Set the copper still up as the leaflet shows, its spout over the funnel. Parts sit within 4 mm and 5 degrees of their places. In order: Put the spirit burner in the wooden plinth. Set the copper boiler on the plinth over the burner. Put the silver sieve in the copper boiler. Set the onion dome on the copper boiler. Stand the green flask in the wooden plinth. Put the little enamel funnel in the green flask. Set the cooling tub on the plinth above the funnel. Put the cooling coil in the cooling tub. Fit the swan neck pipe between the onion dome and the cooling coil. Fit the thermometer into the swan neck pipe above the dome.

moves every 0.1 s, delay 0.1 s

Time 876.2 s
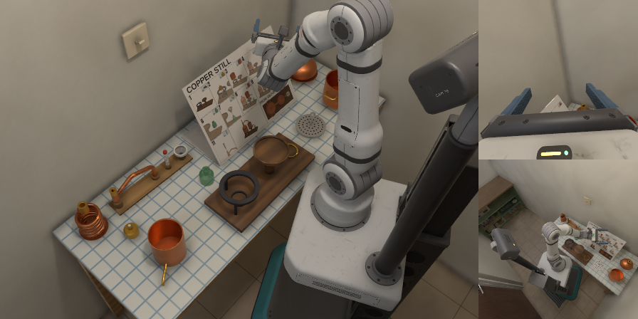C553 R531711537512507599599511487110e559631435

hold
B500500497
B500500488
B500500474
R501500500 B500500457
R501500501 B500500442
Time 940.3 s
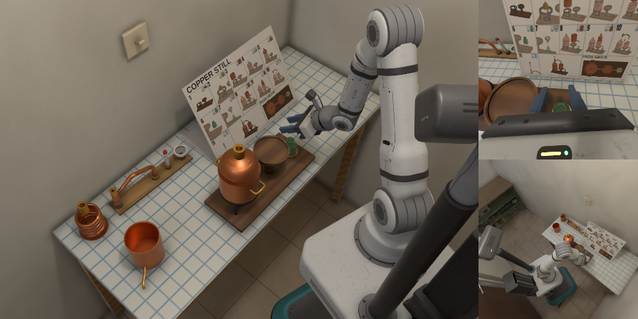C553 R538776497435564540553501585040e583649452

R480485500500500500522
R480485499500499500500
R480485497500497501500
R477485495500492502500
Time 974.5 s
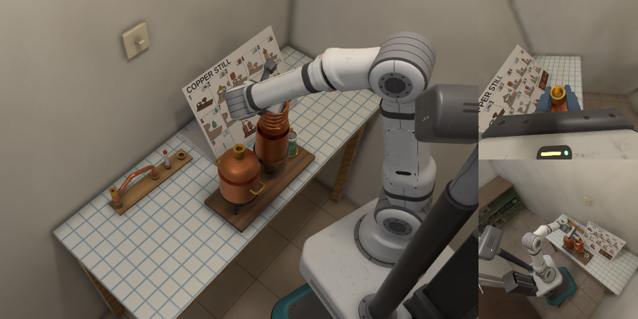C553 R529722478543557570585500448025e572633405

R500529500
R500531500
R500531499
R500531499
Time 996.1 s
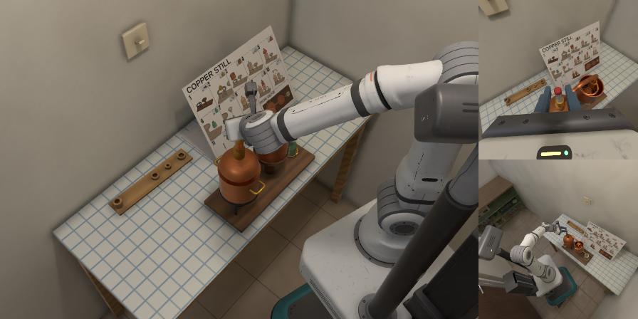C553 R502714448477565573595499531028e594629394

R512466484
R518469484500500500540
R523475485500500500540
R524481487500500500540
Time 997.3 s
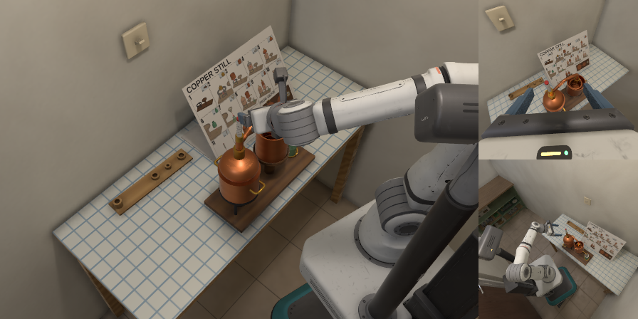C553 R516694436477565573595499531104e619631393

hold
hold
hold
hold
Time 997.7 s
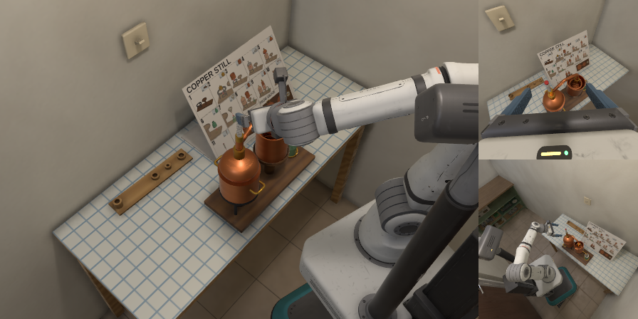C553 R516694436477565573595499531110e619631393

hold
hold
hold
hold
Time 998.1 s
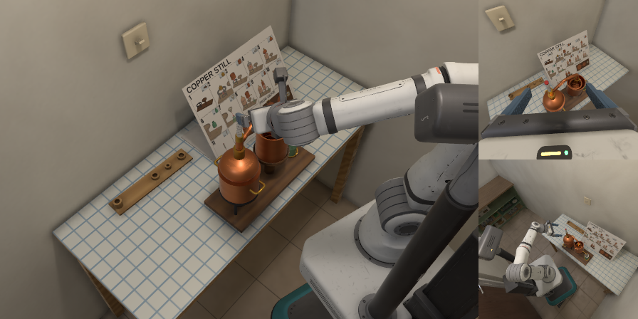C553 R516694436477565573595499531110e619631393

done
